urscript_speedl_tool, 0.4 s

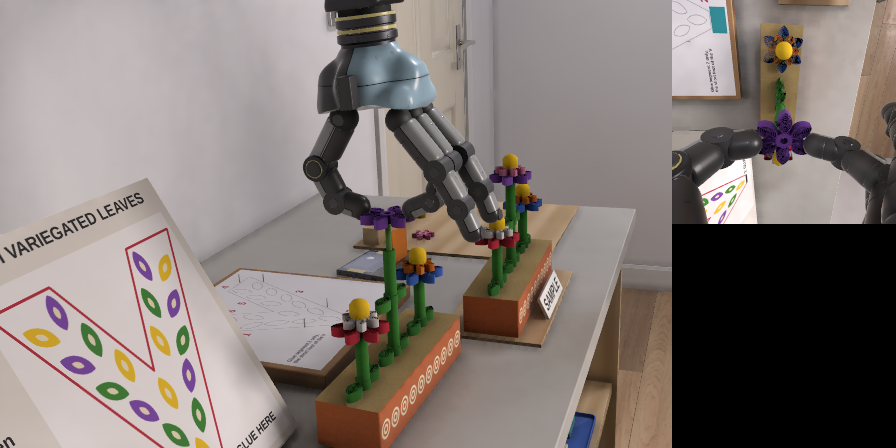R 37 234 790, 6 100 -2, 89 -6 -45, 37, tips 0 -32 158, 30 100 173, 0 28 160, -30 100 174. Camera 442, -2 29 96, 100 7 0

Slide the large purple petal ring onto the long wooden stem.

speedl(in_tool([-0.002, -0.001, 0.020, 0.00, 0.00, 0.00]), a=5)
rq_move(219)
set_thumb([0.000, 0.000, 0.000])
set_index([0.000, 0.000, 0.000])
set_middle([0.000, 0.000, 0.000])
set_ring([0.000, 0.000, 0.000])
